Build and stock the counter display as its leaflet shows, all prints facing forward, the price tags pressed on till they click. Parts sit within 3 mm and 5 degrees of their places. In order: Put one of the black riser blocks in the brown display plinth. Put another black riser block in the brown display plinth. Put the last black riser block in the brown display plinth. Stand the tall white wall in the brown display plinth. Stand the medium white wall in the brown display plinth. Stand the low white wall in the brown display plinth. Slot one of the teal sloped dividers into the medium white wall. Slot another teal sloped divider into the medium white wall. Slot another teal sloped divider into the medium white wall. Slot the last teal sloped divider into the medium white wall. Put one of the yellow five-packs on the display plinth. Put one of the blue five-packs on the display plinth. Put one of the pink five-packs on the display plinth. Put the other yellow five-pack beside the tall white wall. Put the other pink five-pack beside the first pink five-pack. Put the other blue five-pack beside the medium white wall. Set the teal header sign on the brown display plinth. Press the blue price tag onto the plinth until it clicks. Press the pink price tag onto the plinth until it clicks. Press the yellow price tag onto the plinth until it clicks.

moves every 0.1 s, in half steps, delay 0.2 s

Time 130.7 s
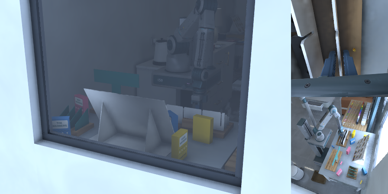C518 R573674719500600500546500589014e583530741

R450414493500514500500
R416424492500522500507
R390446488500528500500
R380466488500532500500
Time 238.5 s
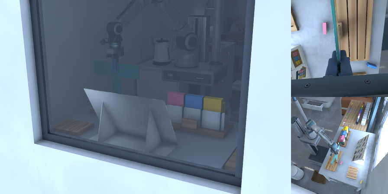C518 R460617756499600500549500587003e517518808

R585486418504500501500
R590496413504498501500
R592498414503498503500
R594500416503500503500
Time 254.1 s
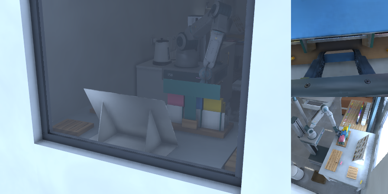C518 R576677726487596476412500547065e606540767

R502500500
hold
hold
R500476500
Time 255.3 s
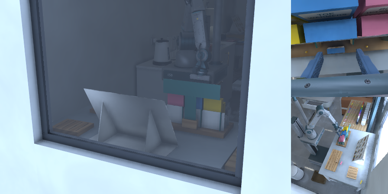C518 R571649727487597479412499548065e571518778

R382452513512504492500e405488553
R374474516512504492500e412502538
R370492515512504492500e415514525
R370502515514504493500e417522517
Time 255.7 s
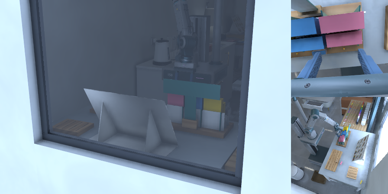C518 R549635730492599487413500550072e549510793

R369506517514506493500e419530515
R369506517512506492500e423534514
R369506517512504492500e426536513
R368506516512504492500e428542509
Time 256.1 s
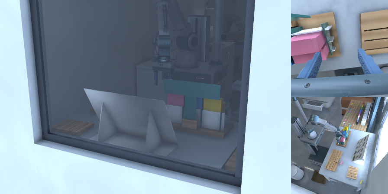C518 R521635733497600497415500553072e531514797

R368508516511504494500e431548506
R369508517511504494500
R372510515512504492500
R372518515512506492500
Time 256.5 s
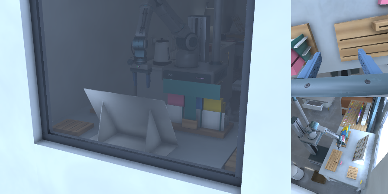C518 R492637737503600505417499555072e515523800

R374534516511506494500
R382552513510504494500
R397574512510502494500
R416594510509502496500
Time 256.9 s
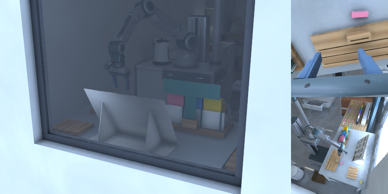C518 R465642741509599514419499558072e502538798

R441612506507504497500e461622473
R462614504507502497500
R481600502504502499500
R494572499
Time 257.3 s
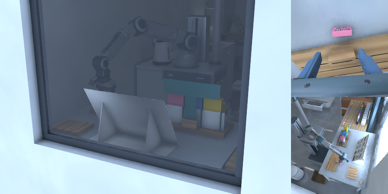C518 R449662743514597520420499560072e492562792

R500536498
hold
hold
hold
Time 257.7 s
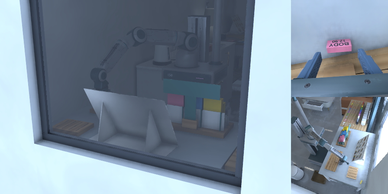C518 R448675743515597521420499561072e490577789

hold
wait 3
R500522502
R500542502
R502546500500500498500
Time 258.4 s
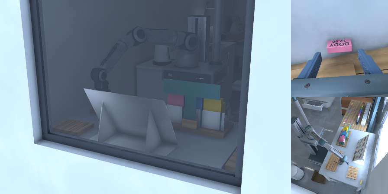C518 R448675743514597521420499561072e490576789

R500530500
R500516500
R500506500
hold
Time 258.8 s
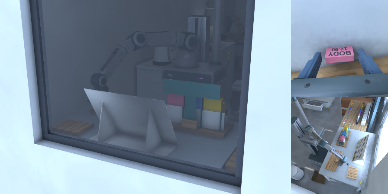C518 R448683743515597521420499561072e490583788

R500498500500500500460
R500498500500500500460
R500500500500500500460
R500500500500500500490
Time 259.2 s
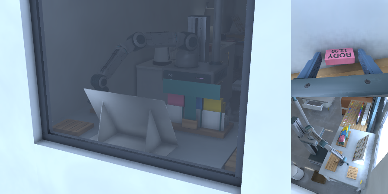C518 R448683743515597521420499561070e490583788

R500500500500500500490
R500500500500500500490
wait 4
R502474500500498500500
R506446501500494500500
R519414506500472500500
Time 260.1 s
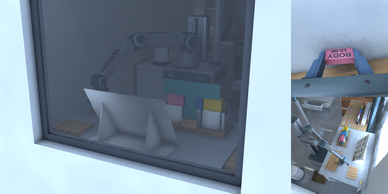C518 R448683743515597521420499561053e490584788

R541398511500446500500
R566404514500428500500e525372526
R586426519500422500500
R593454522502420498500
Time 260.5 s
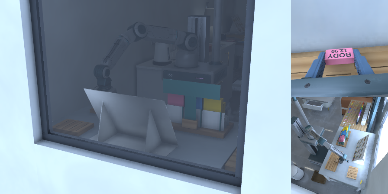C518 R452668744510597523410499543053e492566790

R596472521502418498500
R596486519500418500500
R592494518500420500500e534444512
R590500518500420498500
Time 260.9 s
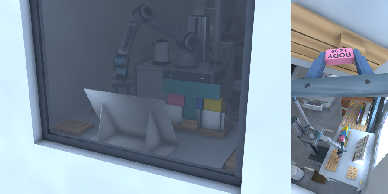C518 R471656748495596526401499485053e500543795

R587504515500420498500
R587504515500420500500
R589504515500420500500
R589504513500420500500e535470497
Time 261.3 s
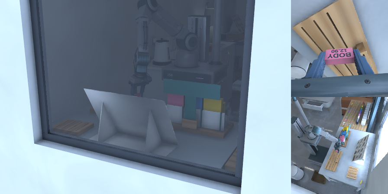C518 R490656752481596519427499432053e507532797

R589504513500420500500e534474495
R591504514500420500500e535476491
R594504512500420500500e536480487
R596506509500420498500e532488482
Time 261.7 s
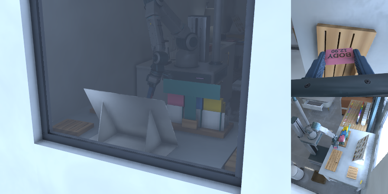C518 R509657754473596505478499402053e516526796

R601510506500420498500e525498477
R608518495500418500500e520512463
R611526481500420500500e517530448
R600542456500422500500
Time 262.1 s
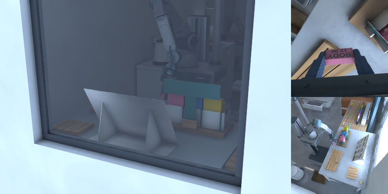C518 R530659756475596490537500407053e523523792

R582552434500428500500
R549552427500450498500
R520542435498472498500
R502524462498488500500
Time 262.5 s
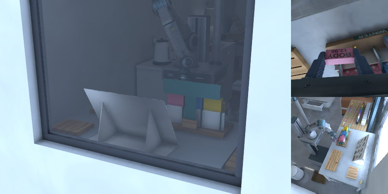C518 R551667748484596478582501442053e526532778

hold
hold
hold
hold
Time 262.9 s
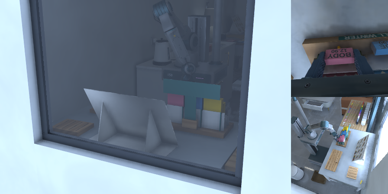C518 R554673739487596476589500454053e527538772

R500500500
R500504498
R497512495
R497518495
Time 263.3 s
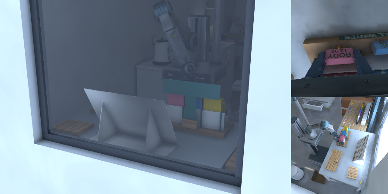C518 R554673739487596476589500454053e527538772

R498518498
R500512500
hold
hold
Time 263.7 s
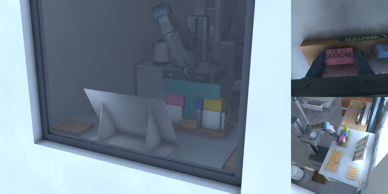C518 R553676738487596476588500453053e526541771

hold
R500508500
R500514498
R500518498
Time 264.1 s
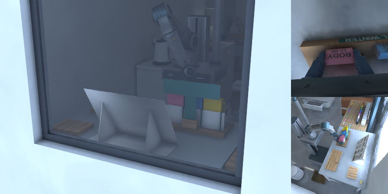C518 R553677738487596476589500454053e526542770

R500518498
R500520498
hold
hold
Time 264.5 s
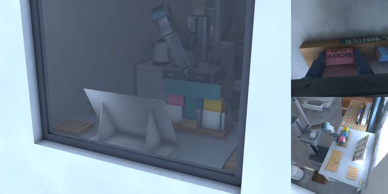C518 R553678738487596476589501453053e525543769

R500508498
R500498498500500500500
R500496498
hold
hold
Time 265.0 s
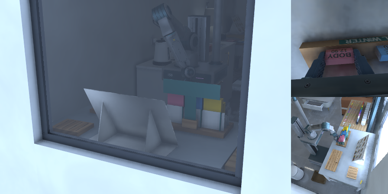C518 R553678738486596476588501453053e526543770

R500496498500500500512
hold
R500496500
hold
hold
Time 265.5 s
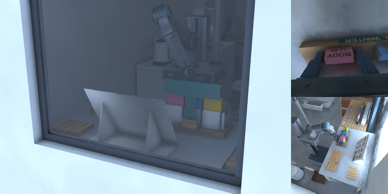C518 R553677738487596476589501453065e526543770

hold
R500476500
R500452502500504500500
R494442509500524500500
R488448518500546500500
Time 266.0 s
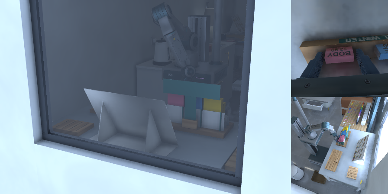C518 R553675738487596476589501453065e527541771

R481456522500562500500e510464529
R480464528500572500507e505472524
R479472530500578500500e506478518
R481476531500578500500e507482514
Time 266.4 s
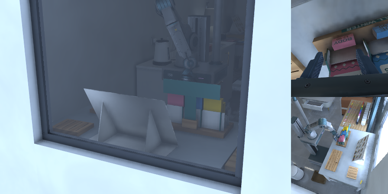C518 R551664741480596480571500430065e530530777

R481478529500578500500e503484513
R482478527502578500500e501486515
R482480525502578500500e497488516
R482480525500578500500
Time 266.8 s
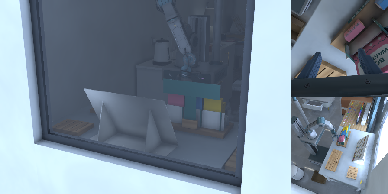C518 R547659747473596493521499402072e531526781

R479480520500578500500
R478480518500578498500
R478480516500578498500
R479478514500576500500
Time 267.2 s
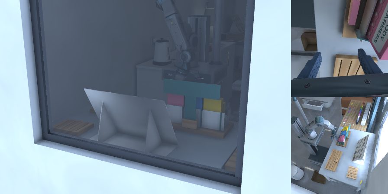C518 R543654752474596509464499407072e531523785

R479478510500576500500e483494521
R480480508500578500500e479496522
R478480507500578498500
R478478507500578498500
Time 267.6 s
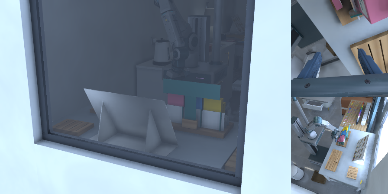C518 R538649755484597520419499441072e528521789

R475478503500578500500
R473478502500576500500
R471476500500576500500
R469474500500574498500
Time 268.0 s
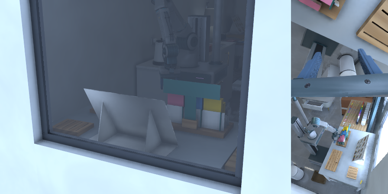C518 R534645757498597525400499496072e525519795

R468474497500560498500
R470478498500542500500
R480486498500520500500
R494494499500506500500e492502507
